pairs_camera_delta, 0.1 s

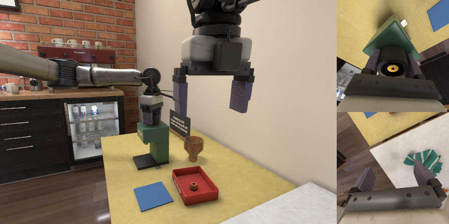R 71 -12 276, -1 97 26, 98 -5 20, 94. L -67 31 679, -1 97 23, -43 20 -88, 58. Camera 375, 1 -97 -23

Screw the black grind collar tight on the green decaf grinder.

R: position x=+0 y=+0 z=+0 | L: position x=+1 y=+0 z=+0 rotation rx=+0.2 ry=+1.3 rz=+0.2 grip=-11
